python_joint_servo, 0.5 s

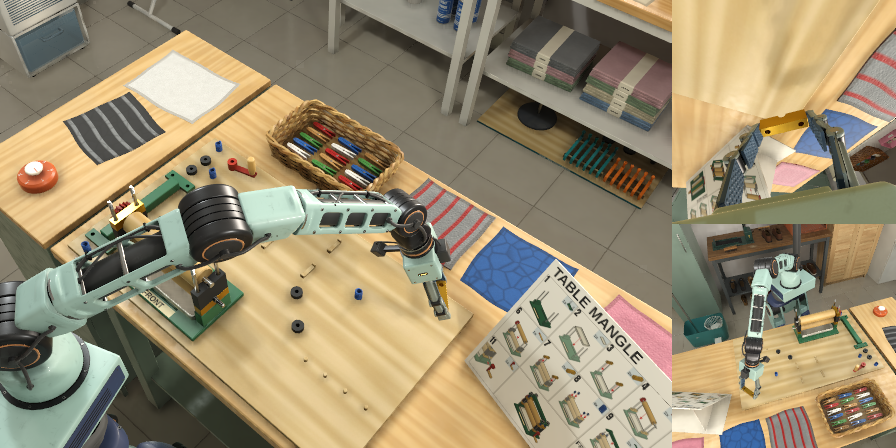R joints 55 59 13 61 -29 43 -143, 497 -586 93, 13 -36 -92, 93 36 -2, 75. Torso joints 415. Base. Camera -270 -619 1253, 58 20 -79, 37 -93 3
arm.servo_j([0.954, 1.027, 0.227, 1.057, -0.500, 0.747, -2.500])
arm.gripper.move(0.075)
torso.move(0.415)
base.move(0.000, 0.000, 0.000)

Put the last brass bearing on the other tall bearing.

arm.servo_j([0.857, 0.671, 0.153, 1.489, -0.497, 0.718, -2.211])
arm.gripper.move(0.066)
